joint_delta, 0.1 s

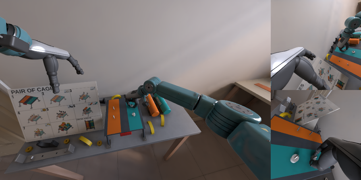R joints 83 4 -84 68 82 -52 -15, 533 108 880, 1 1 -100, 26 97 2, 7, tips 16 32 124, 16 64 125, 6 44 63. L joints 88 68 -31 133 87 -110 56, 389 300 1151, 0 0 -100, -100 0 0, 96, tips 15 12 123, 21 -106 124, 4 -106 125. Torso joints 269. Base. Head 11 40. Camera 166 16 1333, 75 14 -65, 19 -98 0

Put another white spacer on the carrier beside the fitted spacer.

R500500500500500500500504t500495500i500504500m500500501
